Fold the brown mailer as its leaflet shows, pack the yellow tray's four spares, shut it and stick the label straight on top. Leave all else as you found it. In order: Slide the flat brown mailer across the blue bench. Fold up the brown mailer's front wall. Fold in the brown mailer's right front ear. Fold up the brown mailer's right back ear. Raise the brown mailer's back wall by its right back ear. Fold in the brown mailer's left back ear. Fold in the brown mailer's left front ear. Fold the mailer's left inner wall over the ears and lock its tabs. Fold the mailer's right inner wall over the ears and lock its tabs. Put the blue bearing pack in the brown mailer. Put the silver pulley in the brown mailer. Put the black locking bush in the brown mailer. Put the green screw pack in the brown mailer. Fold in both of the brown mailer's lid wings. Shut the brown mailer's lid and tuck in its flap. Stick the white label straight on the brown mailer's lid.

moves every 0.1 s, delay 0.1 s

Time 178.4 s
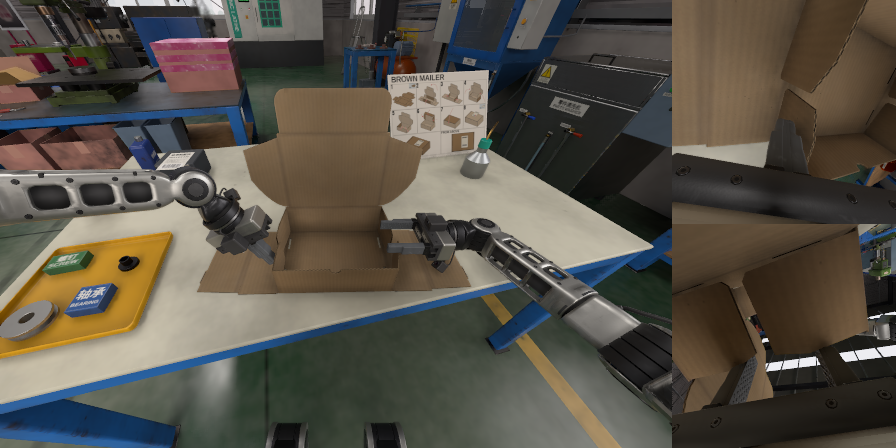C543 R528587331400498497503493400067e601576264 L467598323543590501590457502000e391527277 E500543

hold
hold
L500501502
L501501503
hold
hold
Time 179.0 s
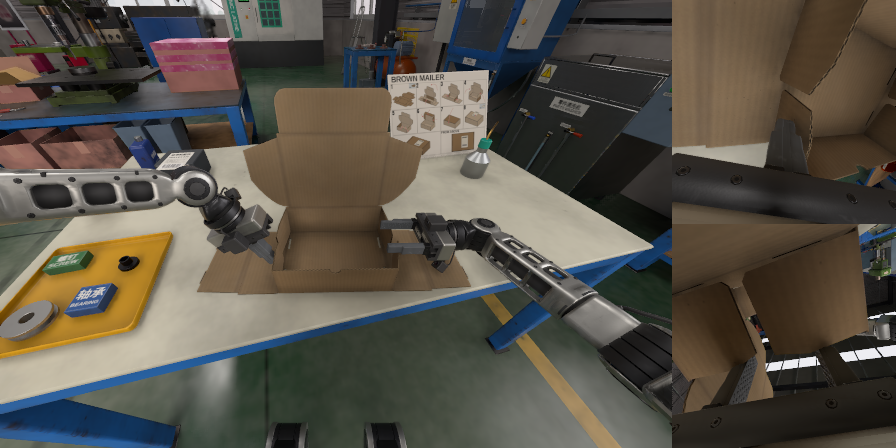C543 R528587331400498497503493400067e601576264 L467598323543590501590457502000e391527278 E500543

hold
L478502505500500499500
L457502509500500500540
L451504511499499506540
L459507511499500513540
L466509511499500517540e506490507
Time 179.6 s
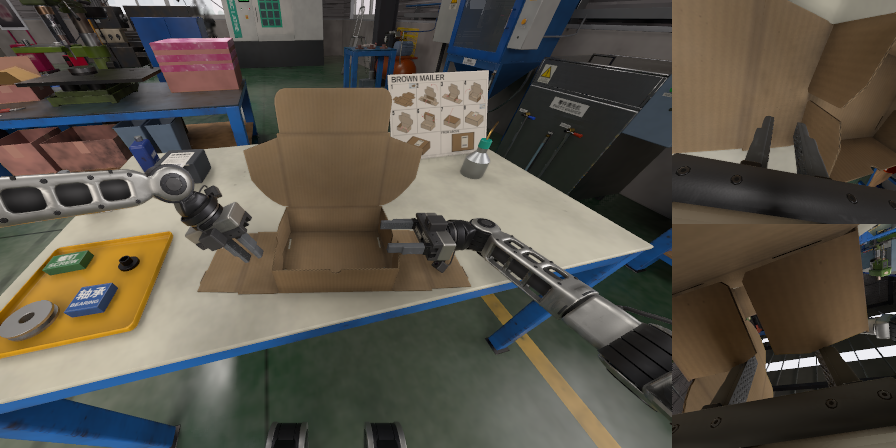C543 R529587331400498497503493400067e601576264 L453599326541591502591459503039e387528272 E500543

L471509509499500519540
L473508509499500519532
L475508508499500518500
L484505505500500512500
hold
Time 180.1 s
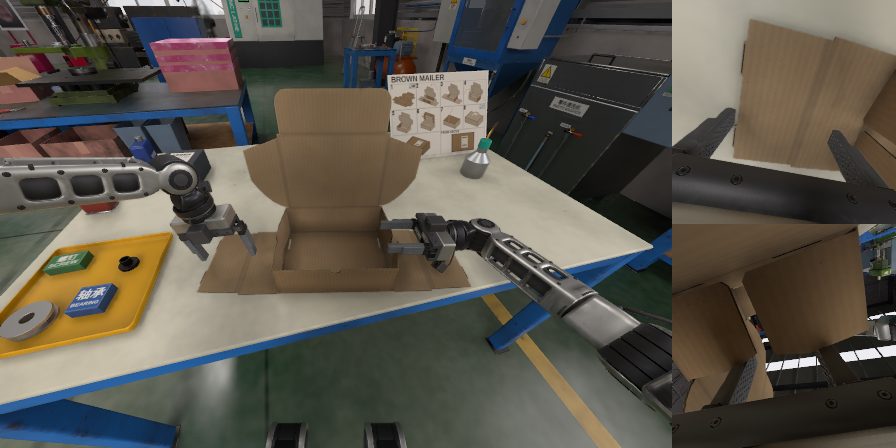C543 R528587331400498497503493400067e601576264 L437603330509600500600491503110e391524277 E500543

L500501501
hold
L501503502
L502512503
L503520505
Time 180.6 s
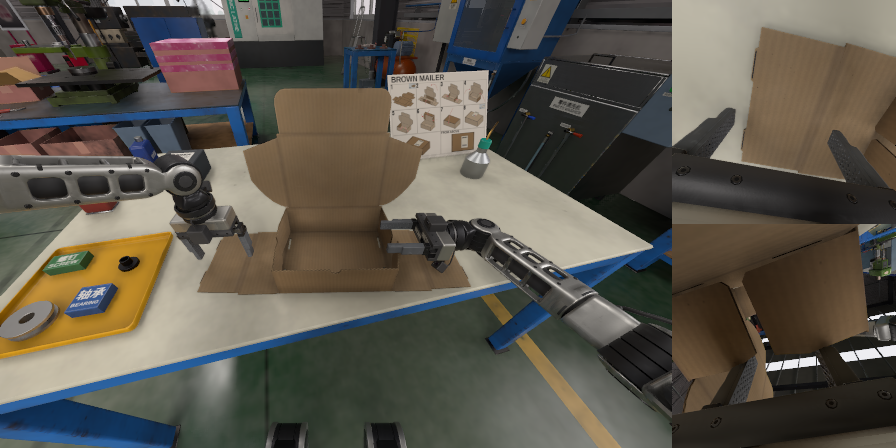C543 R528587331400498497503493400067e601576264 L436605331505600501600495503110e392524278 E500543

L503518504
L503511502
L505505501
L508504501
L510503501
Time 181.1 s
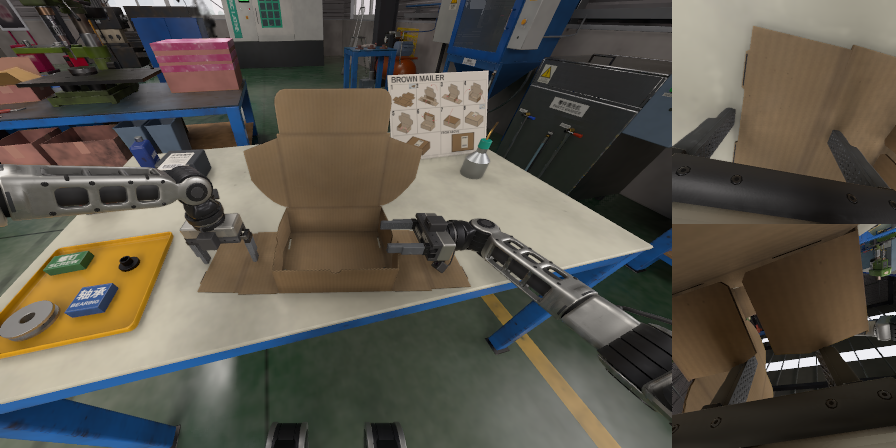C543 R528587331400498497503493400067e601576264 L437610332503600501600497503110e394526281 E500543

L510501501
L506496501500501496500
L506489501500501493500
L507481501500500491500e491493490
L509476501500500489500e491492490
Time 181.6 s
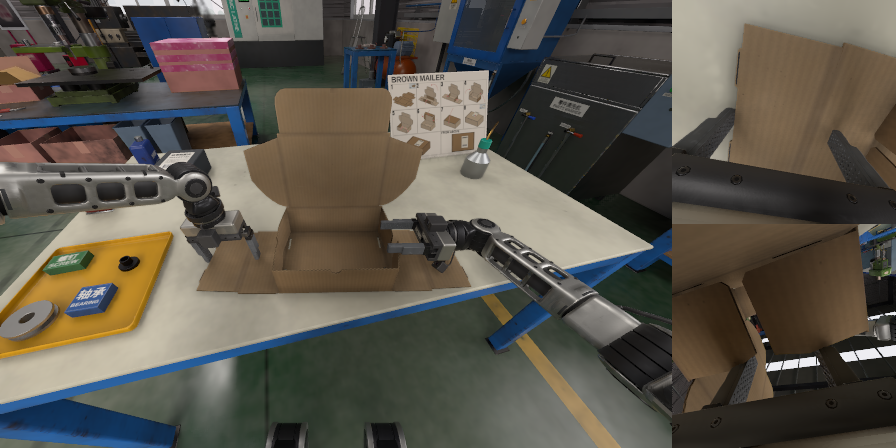C543 R529587331400498497503493400067e601576264 L439607332508600500600492502110e394526280 E500543

L512473501500501488500
L514473502500501487500
L516474502500500487500
L516476501501500488500
L506481501501501489500
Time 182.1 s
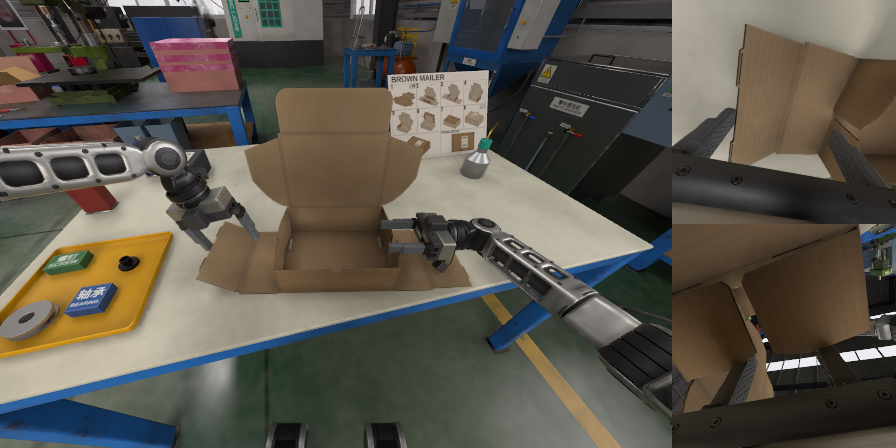C543 R529587331400498498503493400067e601576264 L444591332528596501596472502110e388523274 E500543

L493489501500501489500
L484508501500500491500
L481526501500500494500
L484536500500500496500
L490535500500500496500e499511500
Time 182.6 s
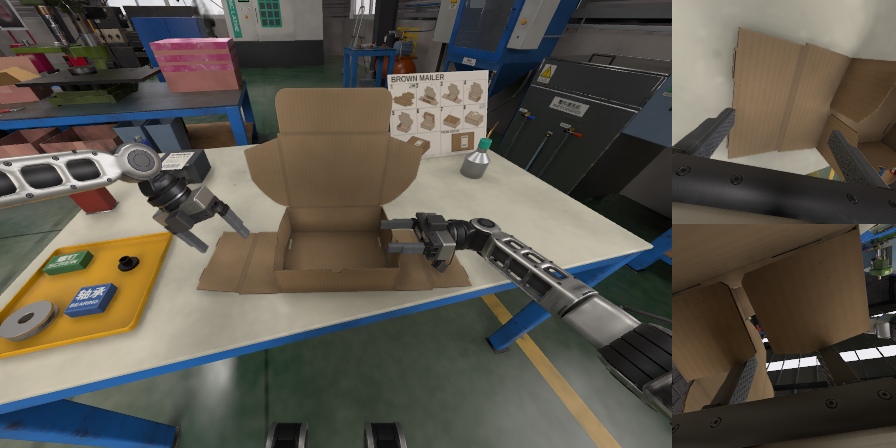C543 R528587331400498497503492400067e601576264 L437598332541591501591459502110e384529269 E500543

L500519501500500492500e500507500
L508501502500500488500e498509496
L508490501500500485500e496508494
L503486501500500483500
L502484501500500482500
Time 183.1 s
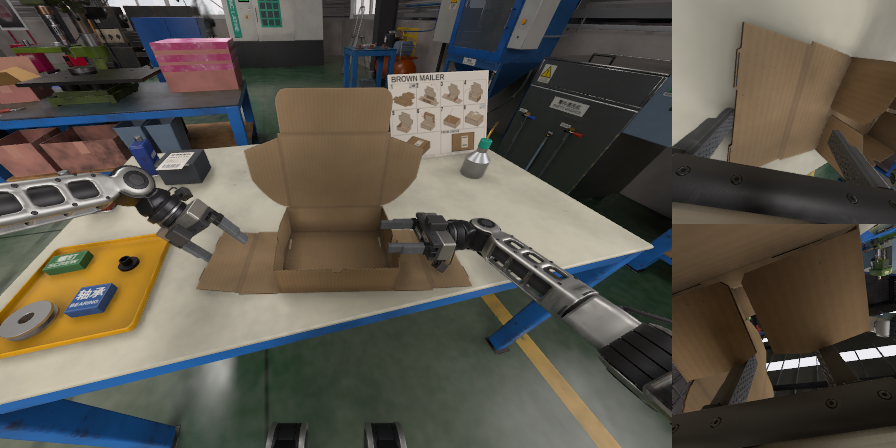C543 R528587331400498497503492400067e601576264 L438600332557582501582443502110e384532268 E500543

L503486501500500482500
L503488501500500482500
L502490501501500482500
L503493501501500482500
L505496501500500482500
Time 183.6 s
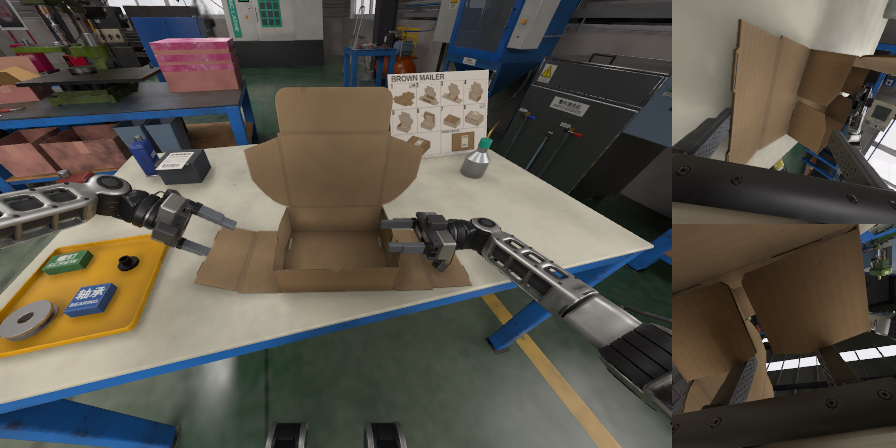C543 R528586331400498497503492400067e601576264 L438592332581558502558419501110e382537264 E500543

L508497501500500482500e504521500
L512499502500500483500e506524500
L519501501500500483500e508525502
L525501502500500484500e509523502
L525493502500500489500e506518500
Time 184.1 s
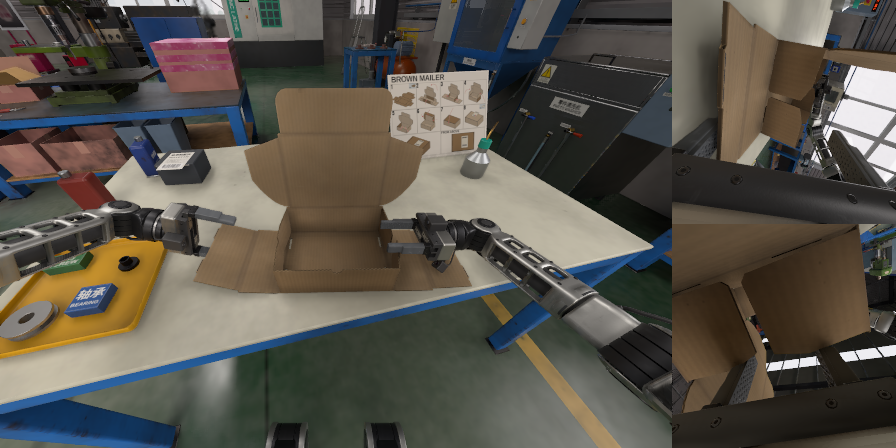C543 R528587331400498497503492400067e601576264 L446592332596526502526404500110e385551265 E500543

L523482501500500493500e502512496
L524477501500500492500e503512497
L526478501500500489500e505514498
L531482501500501486500e511523500
L533486501500501484500e516529501
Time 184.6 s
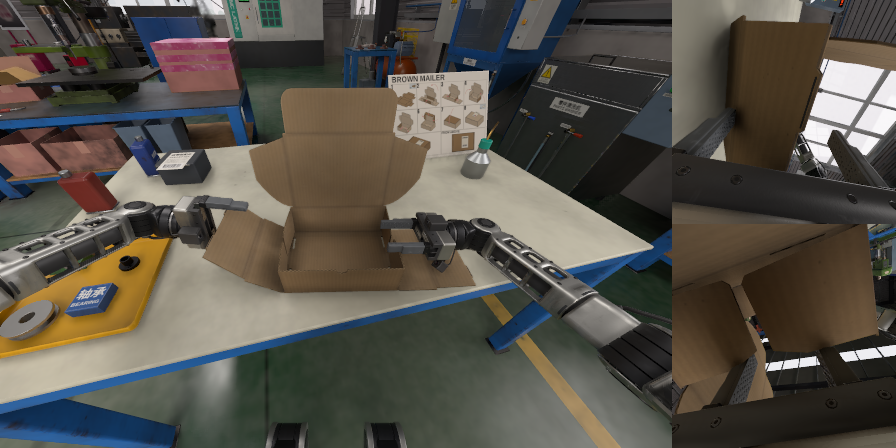C543 R528587331400498497503492400067e601576264 L458580333600510503510400500109e388558264 E500543

L533494500500501485500e518530501
L529500501500500489500e517526501
L518501501500500494500
hold
L502501501
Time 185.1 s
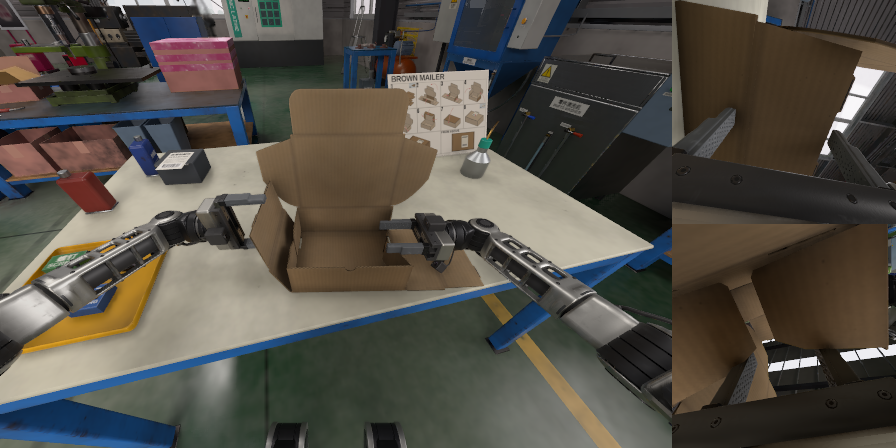C543 R528587331400498497503491400067e601576264 L469578333600494502494400499109e394567264 E500543

hold
L502501501
L508501502
L515501502e509511500
L518501502e512515499
L516501501499499499500e510513499
L510501501e506507500
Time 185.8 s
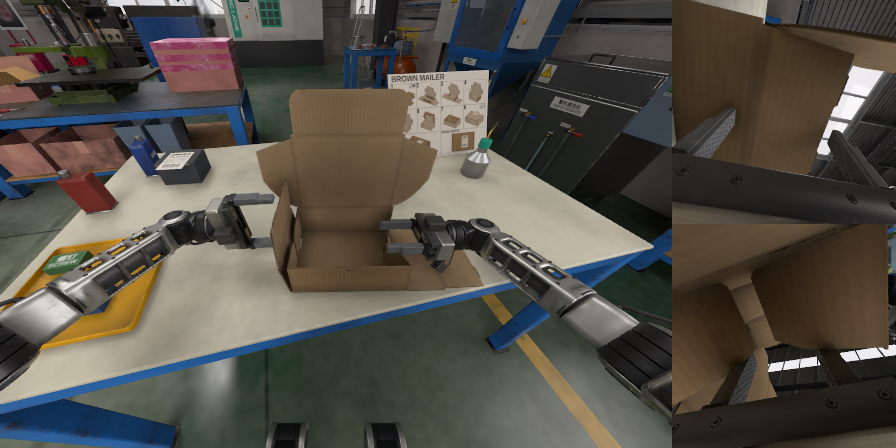C543 R528587331400498497503491400067e601576264 L474578333600493502493400499109e398572264 E500543

L504502501500500500500e503503500
L503507501e504505500
L503513501500500500460e507508499
L503517501500500500460e509510499
L504516500500500501460e508509499
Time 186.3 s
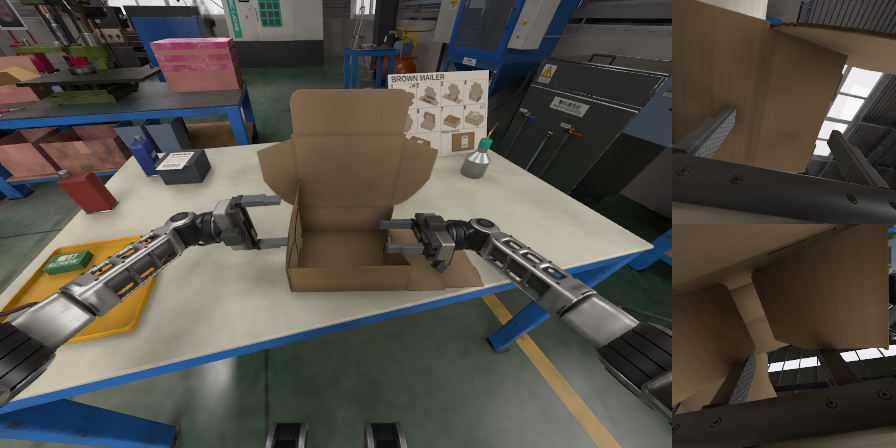C543 R528587331400498497503491400068e601576264 L476580333600494503494400500103e399574264 E500543

L504509501500500507487e501502500
L505506501499500514500
L506503501499500518500
L505504501499500519500
L505504501499500519500
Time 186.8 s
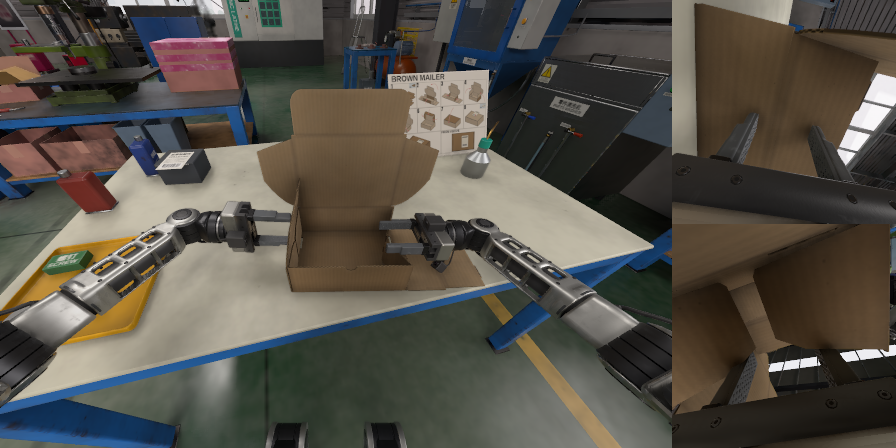C543 R528587331400499497503491400067e601576264 L478584333599511502511401500059e398572265 E500543

L505504501499500519500
L505504501500500519500
L505505501500499518500
L505505502500498518500
L506506502501498519505
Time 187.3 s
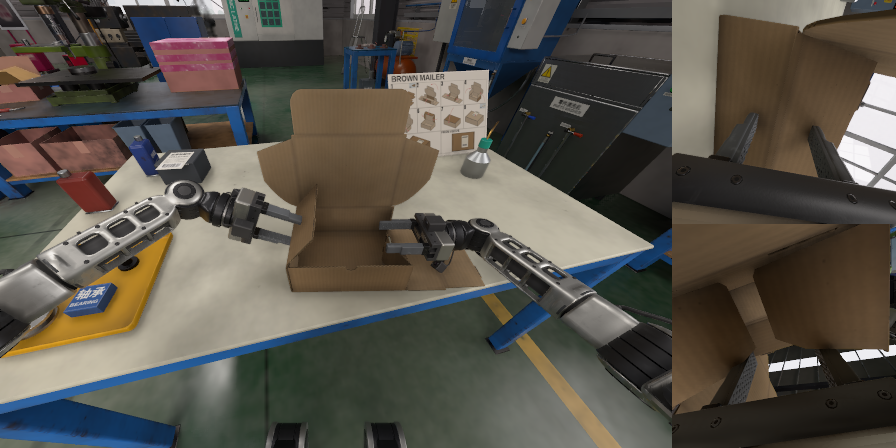C543 R528587331400498497503491400067e601576264 L480586333589545503545411501060e395562269 E500543

L506507502501498519500
L507507502501498519500
L507509502502497519500
L506512502502497519504e509485516
L505513502502498518500
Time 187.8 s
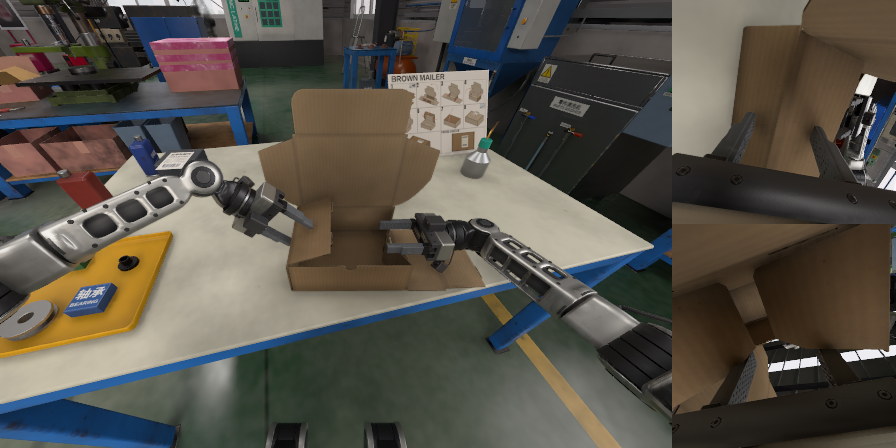C543 R528587331400499497503491400068e601576264 L482590334565575510575434502069e397553278 E500543

L504514503502498518500
L503517502502498519500
L503519502503498520500
L501520502503498520500
L499519502503499519491
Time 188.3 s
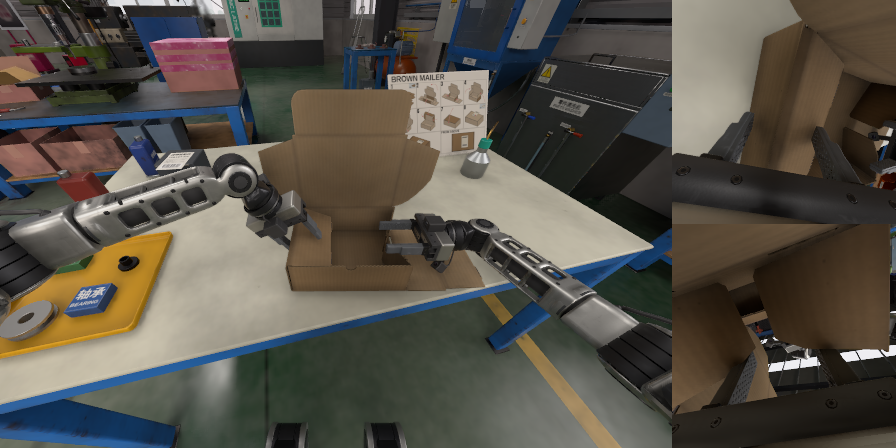C543 R528587331400498497503491400068e601576264 L484597335536592516593463502069e405549286 E500543

L497517502503499519500
L496515502503499519477
L494511501503499519500
L495508501502500518497
L491506501502500514500
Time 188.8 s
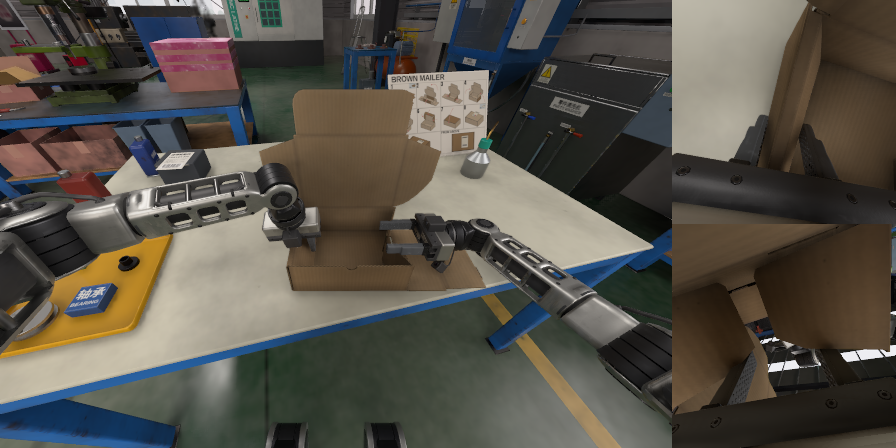C543 R528587331400499497503491400068e601576264 L481604335502597523600497503035e416547293 E500543

L490503501501500509486
L487503501500500508500
L486505501500500509500
L489508501500499508496
L491512501499499505490
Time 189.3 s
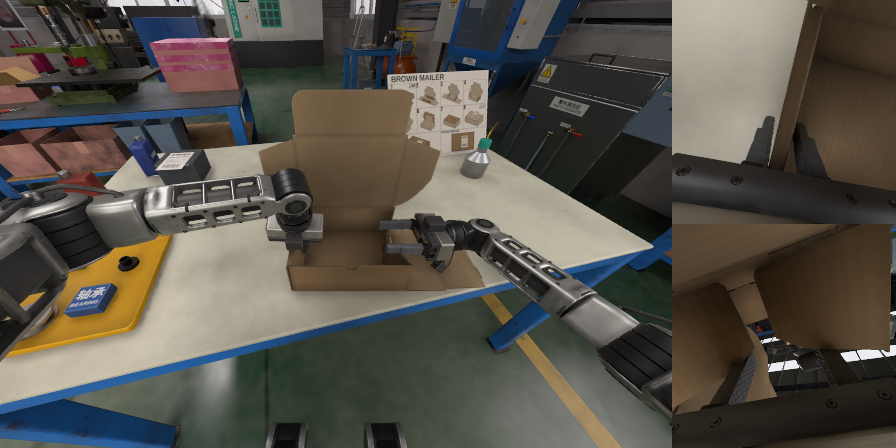C543 R528587331400498498503491400068e600576264 L478604336491596526600509501023e417546294 E500543

L492516501499499504490
L494518501499499503492e502503500
L494518501499499503492
L494518500499498505492
L493518500499498506493
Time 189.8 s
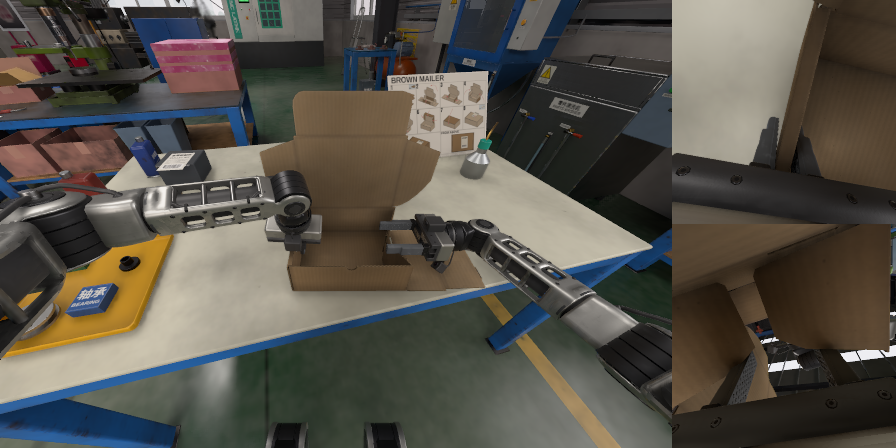C543 R528588332400499498502492400068e600576265 L478605336492596526600508501014e417546294 E500543

L493518500499498507493
hold
hold
L493523500499498509509
L493527500
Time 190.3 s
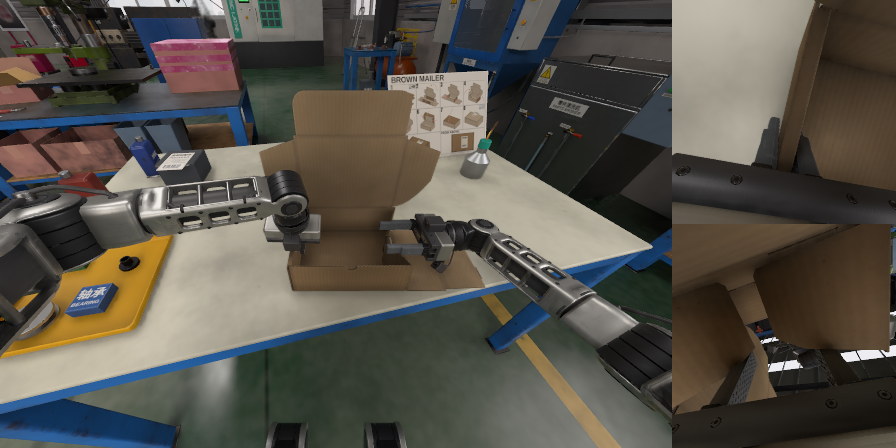C543 R528588332400499498502492400068e601577265 L478605336494596526600506500013e416546293 E500543

L493523500499498507509
L494522500499498506509
L494520500499499505509
L495519500
hold
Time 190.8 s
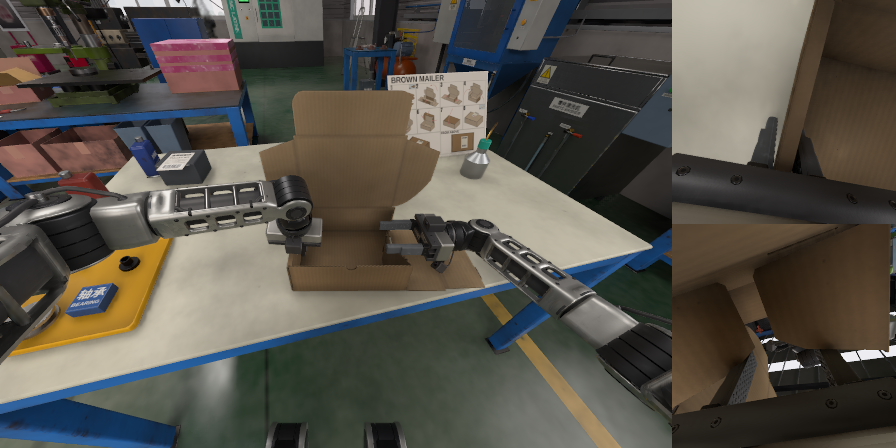C543 R528588332400499498502492400068e600576265 L477607336490596526599510501017e417547294 E500543

L495519500499498504500
hold
hold
L495520500499498504523
L495521500
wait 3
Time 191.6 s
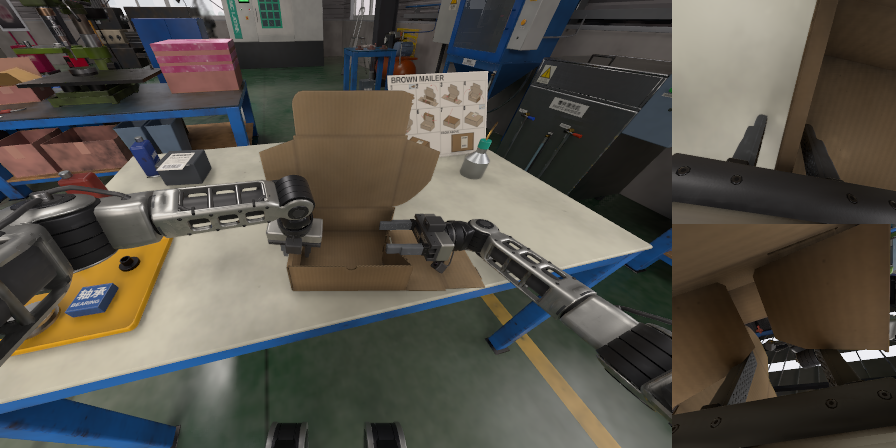C543 R528588332400499498502492400068e600576265 L477608336487596524599513502040e418547294 E500543

L497520502
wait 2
R503493500501498497500 L499509503501500501505
R507476500504496495540 L501498504
R512474501509494494540 L502487505501501500500
R514487499512491492530 L503478503500501498500
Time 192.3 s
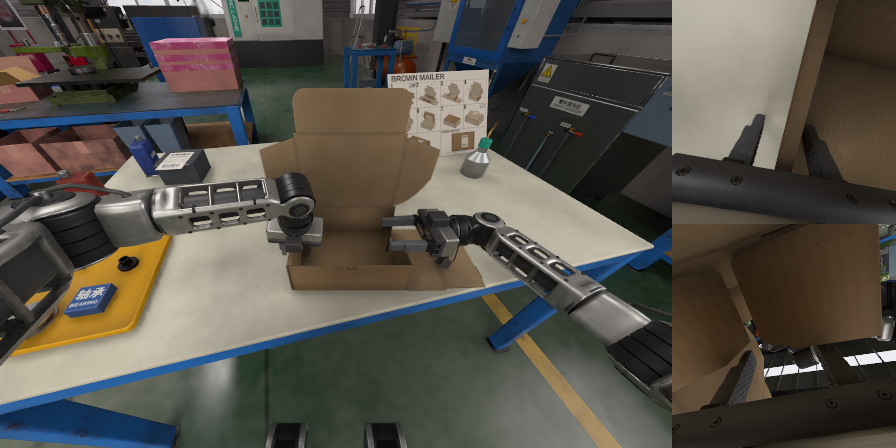C543 R530581331400504494506496400096e604572265 L477606336486596523599514501045e419545294 E500543

R516498499513490492500 L503474500497500497500
R516502499514490491500 L502474499494500496500
R516503499514490491500 L502477498493500496500
R516502500514490491500 L501479497492500496500e500489502
R515503500513490491500 L501480497492499496500e500488502
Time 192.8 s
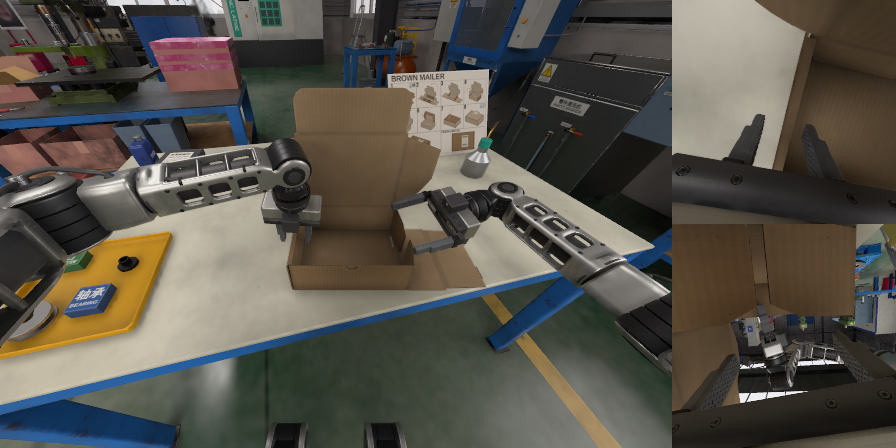C543 R539580330405523480525518405110e604565271 L478593336492599515600508500045e418540295 E500543

R515503500513490491500 L501479498492499495500
R515503500514490491500 L506481498492499495500
R515503500514490491500 L512483498493500496500
R516503501514490491500 L520490498496500498500
R516502501514491491500 L524497499
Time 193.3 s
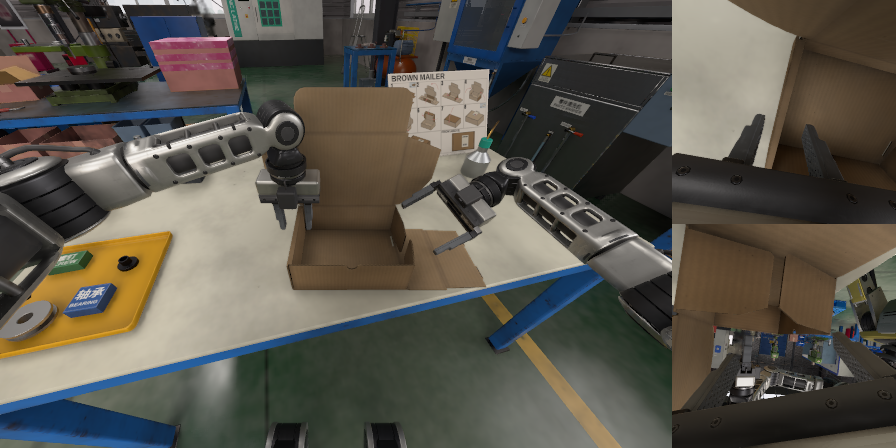C543 R547581330415545471546535419110e605559275 L482582334500600501600500500045e422536297 E500543

R516502501513491491500 L526500500
R515503501513490491500 L526501500500500500500
R515503501514490491500 L525505500
R515502502514490492500e506488500 L523510501
R516501502514490492500 L517517501
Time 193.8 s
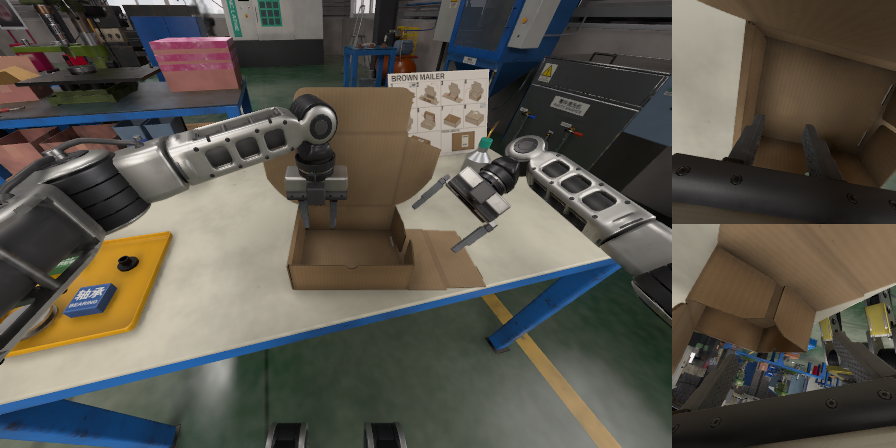C543 R555582331428563471564544437110e606555276 L494582334500600500600500500045e432536299 E500543

R516502502514490491500 L510523500
R516502502513490491500 L504526499
R517501503513491491500 L501526500
R517501503514491491500 L500527500
R517501503514490491500 L500527500e500510498
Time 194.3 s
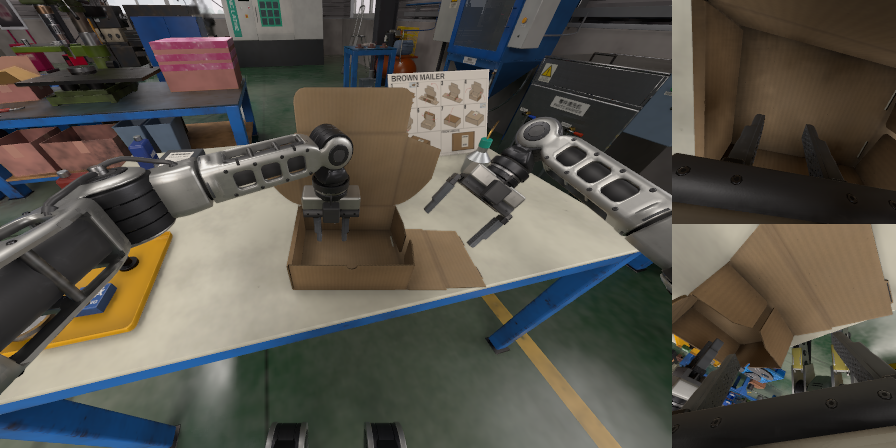C543 R565582332447582479582545465110e610549274 L499596334500600500600500500045e436543299 E500543

R517501503513490491500 L500526500
R517502503513491491500 L500525500
R516505503513491490500 L500520500
R516509503512491489500 L500513500
R512518503510492487500 L500509500
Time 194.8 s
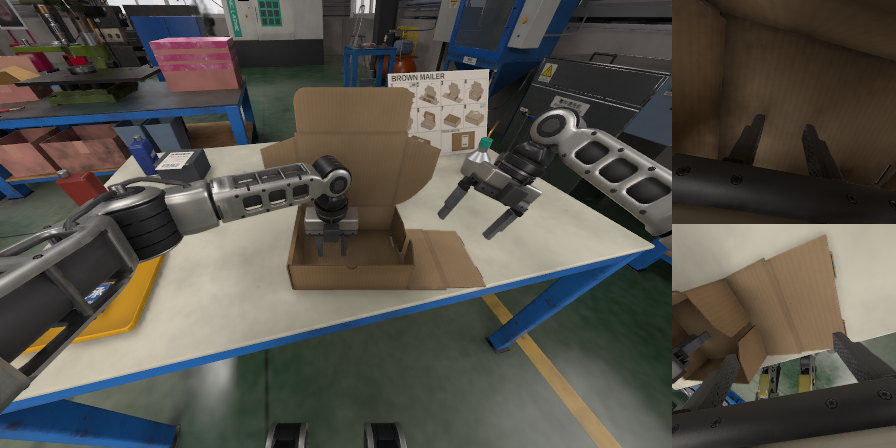C543 R574584334465593493594534491110e615547270 L499608334500600500600500500045e437548298 E500543

R508529503507494485500 L500509500
R502541501504497483500 L500510500
R498546501501499483500 L500513500
R497531501500500489500 L500514500
hold
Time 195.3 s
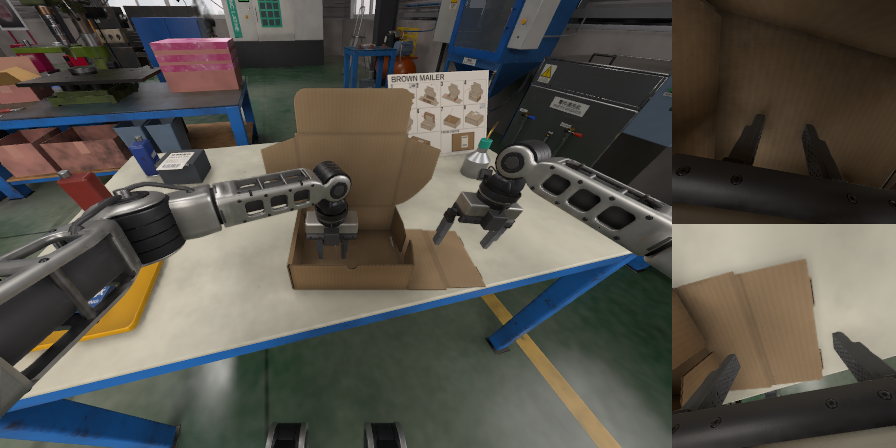C543 R576602335493600500600507501110e612552271 L499609335500600501600500500045e438549298 E500543

hold
hold
R500501501500500500500
R500503502
R500511502
R499519503
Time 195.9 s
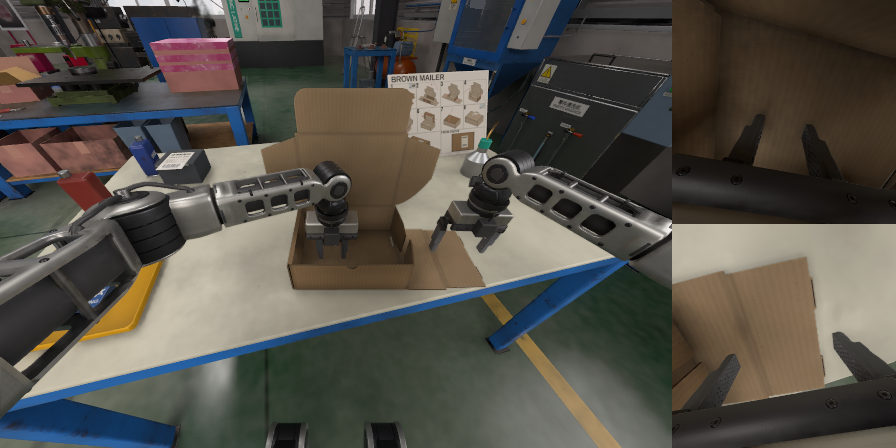C543 R576604335495600501600505500110e612553271 L499609335500600501600500500045e438549298 E500543

R498519502
R497512502
R495505501
R492503501
R491502501
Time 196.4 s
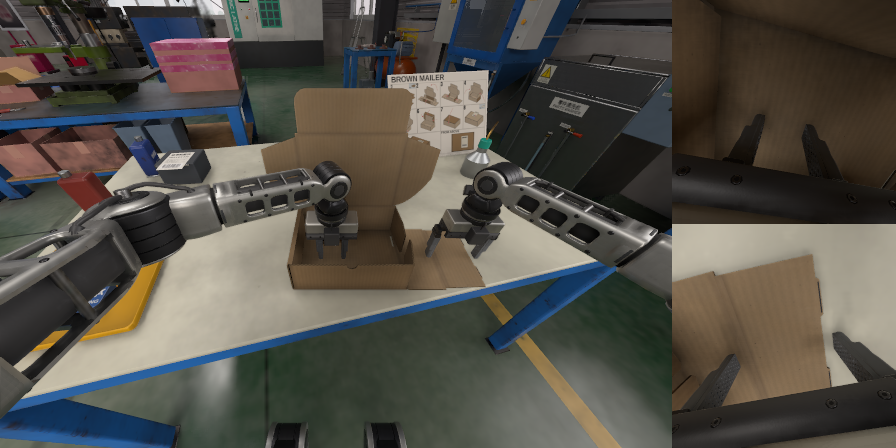C543 R575609335496600501600504500110e610555272 L499609335500600501600500500045e438549298 E500543

R492501501
R495496501500500503500
R498489501500500505500
R497481501500500508500
R495477501499500510500
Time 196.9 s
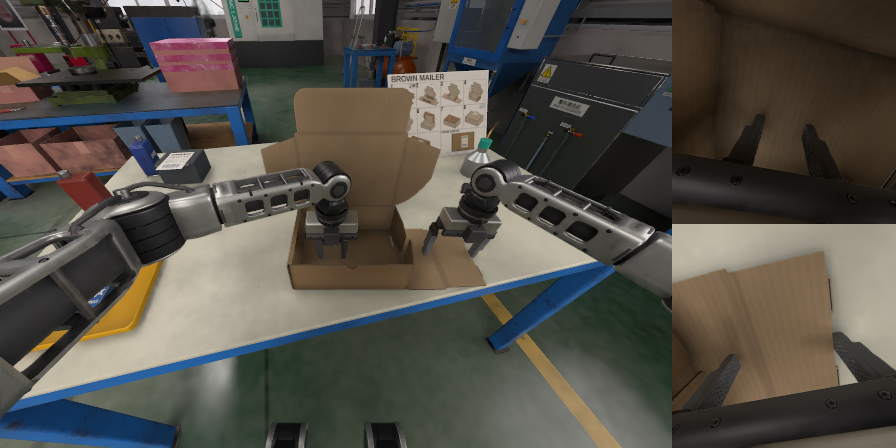C543 R573606335492600501600508500110e611554271 L499609335500600500600500500045e437549298 E500543

R492475501499500511500e506491497
R489474501500500512500
R485475501500500512500
R485477500499500511500
R495482501499499511500
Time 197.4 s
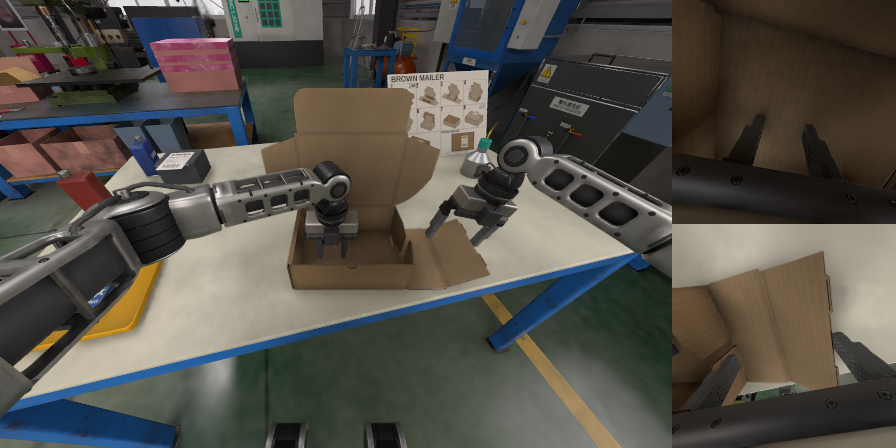C543 R569594335475597501597525500110e613550271 L499609335500600501600500500045e437549298 E500543

R508490501499500511500
R517508501500500509500
R520525501500500506500
R516536501500500504500
R510536501500500504500
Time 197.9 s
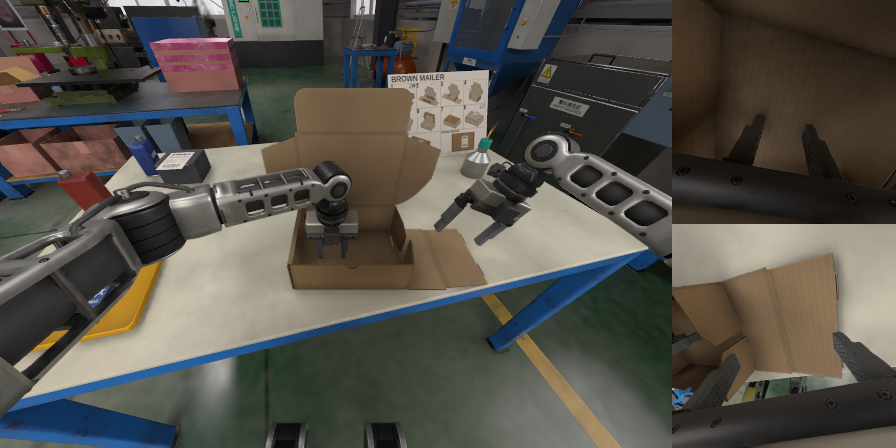C543 R574593335460592500592540500110e616551267 L499609335500600501600500500045e438549298 E500543

R501520501500500507500
R493502502500500512500
R493490502500500515500
R497486501499500517500
R498485501499500518500
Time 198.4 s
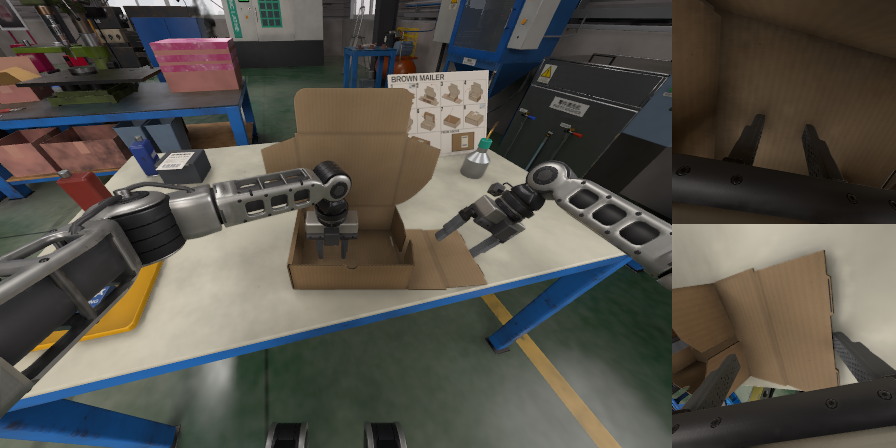C543 R574599335443582501582557500110e616556264 L499609335500600501600500500045e437549298 E500543

R498487501499500518500
R498489501500500518500
R497491501500500518500
R496493501500500518500e496507501
R495496501499500518500e494508503
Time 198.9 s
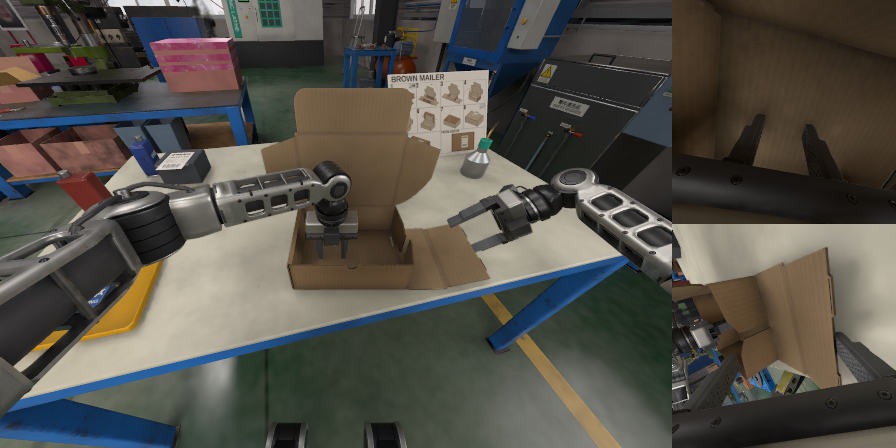C543 R573592335419559501559581500110e615559263 L499609335500600501600500500045e438549298 E500543

R492498501499499518500e492510503
R488500501500499518500
R482501501500500517500
R476501501499500515500
R475493501499500511500
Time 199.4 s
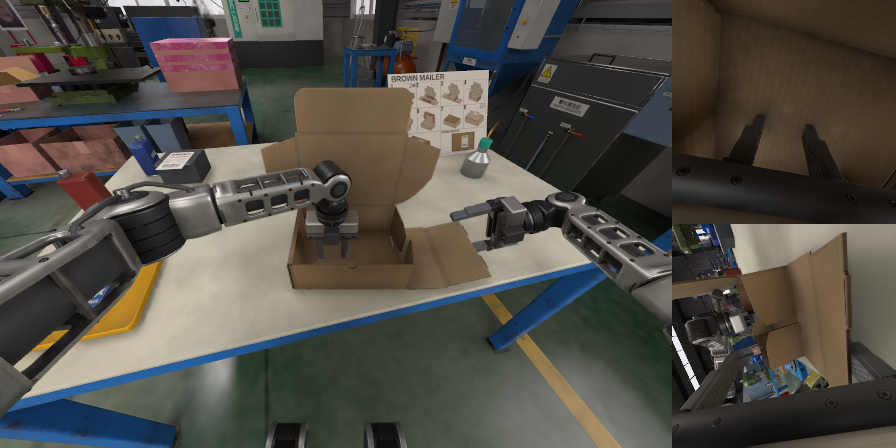C543 R567591335404530500530596500110e609566265 L499609335500600501600500500045e438549298 E500543

R477482502500500508500
R477477501500500508500
R475478501500500511500
R469483501500500514500
R464490501499499517500
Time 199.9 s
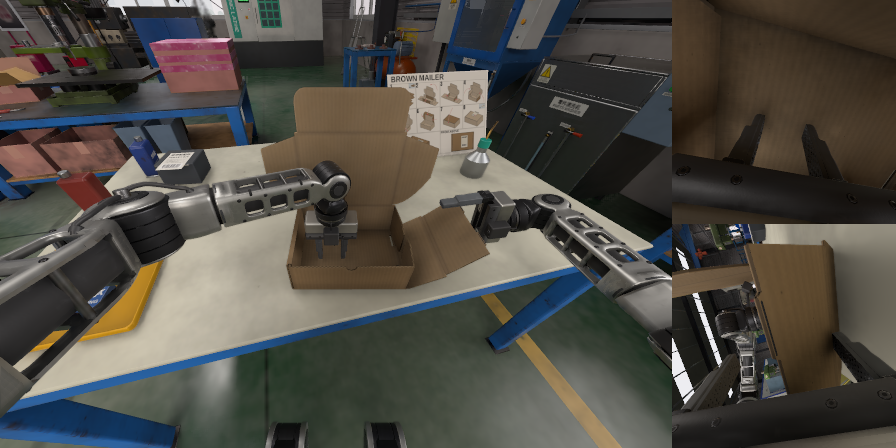C543 R557581335401515501515599501109e609568264 L499609335500600501600500501045e437549298 E500543

R463500501499499515500
R470501502500500512500e486515500
R485499501500501507500e494506500
R494501501
hold
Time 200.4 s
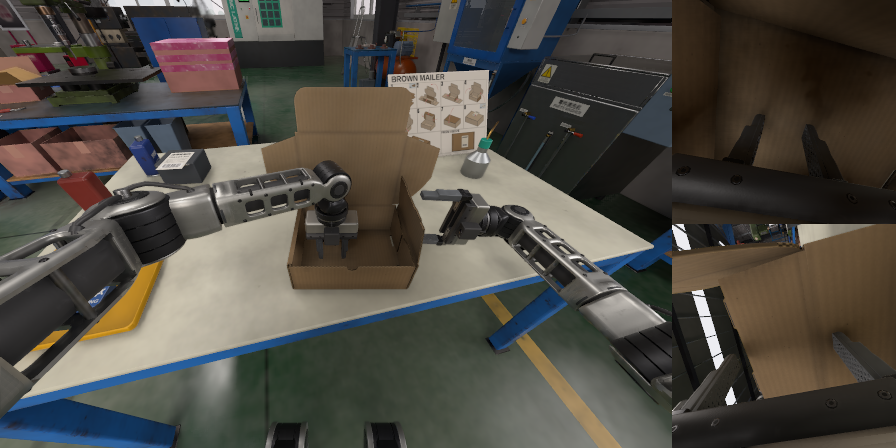C543 R543578335400494501494600500110e603575264 L499609335500600501600500500045e438549298 E500543

hold
R500507501 L500514500
R499513501500499500460
R498517501499499500460
R497515502499500499460
